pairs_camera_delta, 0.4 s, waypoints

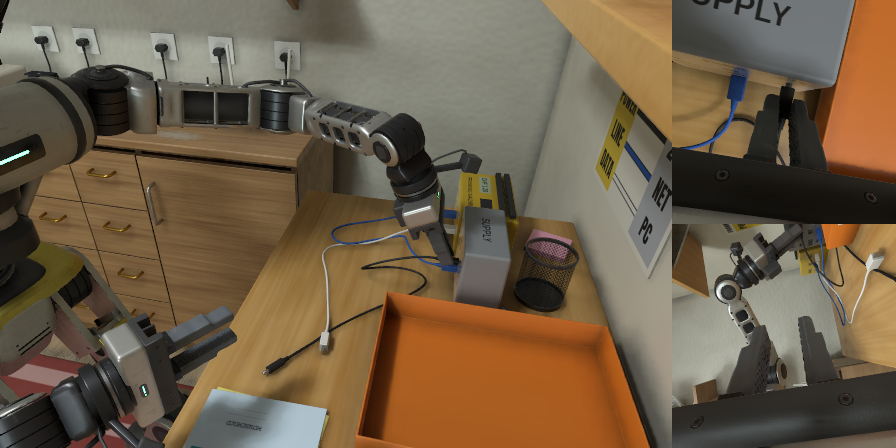R -135 124 561, 74 -36 56, -1 84 55, 26. L 176 49 758, 43 81 41, -21 53 -82, 10. Base. Camera 552, 1 -84 -55

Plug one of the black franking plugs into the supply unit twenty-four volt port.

R: position x=+1 y=+1 z=+1 rotation rx=+0.0 ry=-0.1 rz=+0.1 | L: position x=+8 y=+1 z=-2 rotation rx=-0.3 ry=+0.5 rz=-0.9 grip=-10 | base forward=+0 left=+0 turn_left=-0.1
